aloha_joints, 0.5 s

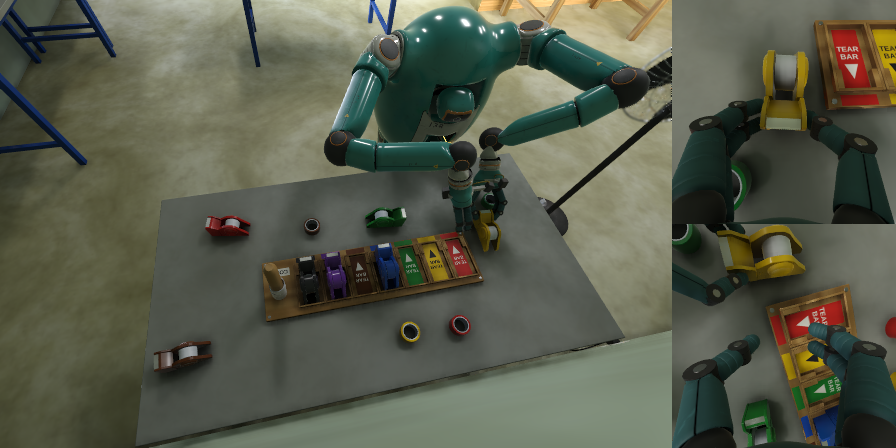R joints 73 50 -52 110 74 -83 82, 483 -78 111, 23 27 -94, 96 -22 17, 53, tips 0 -36 145, 12 34 146, -12 35 147. L joints 111 37 -114 125 -143 72 37, 455 43 52, 67 -6 -74, -8 -100 0, 38, tips 0 28 145, 12 -28 146, -12 -28 146. Torso joints 474. Base. Camera 872 -544 879, -49 12 -87, 18 98 3
[1.930, 0.638, -1.983, 2.181, -2.489, 1.252, 0.646, 0.30, 0.000, 0.028, 0.145, 0.012, -0.028, 0.146, -0.012, -0.028, 0.146, 1.280, 0.875, -0.904, 1.915, 1.283, -1.444, 1.424, 0.42, 0.000, -0.036, 0.145, 0.012, 0.034, 0.146, -0.012, 0.035, 0.147, 0.474, 0.000, 0.000, 0.000]

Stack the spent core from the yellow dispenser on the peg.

[1.892, 0.617, -1.997, 2.162, -2.545, 1.251, 0.654, 0.19, 0.000, 0.003, 0.136, 0.012, -0.008, 0.140, -0.012, -0.009, 0.140, 1.619, 0.341, -1.116, 1.174, 1.359, -1.706, 1.060, 0.43, 0.000, -0.036, 0.145, 0.012, 0.035, 0.146, -0.012, 0.035, 0.147, 0.474, 0.000, 0.000, 0.000]
